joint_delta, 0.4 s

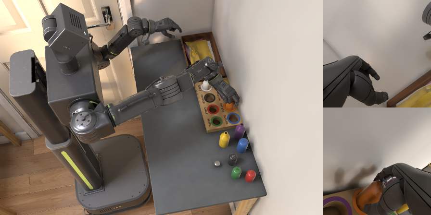R joints 91 -11 -138 44 76 -81 121, 664 -80 69, 16 -25 -95, 51 -81 30, 47, tips 13 9 105, 20 69 105, 6 69 105, -8 34 56, -18 32 50. L joints 4 23 8 137 19 -65 11, 508 268 196, 62 -2 -79, -79 3 -62, 17, tips 12 -19 105, 13 -61 106, 5 -36 62, -8 -34 55, -18 -33 50. Torso joints 692. Base. Camera 257 -789 1311, 7 52 -85, 97 -23 -6

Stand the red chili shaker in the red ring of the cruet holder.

R602528479621561502526499t500500500i501500500m500499500l500500500 L498499500500499502500501t500500500i500499501m500500499r500500499l500500499 T501 B500500500
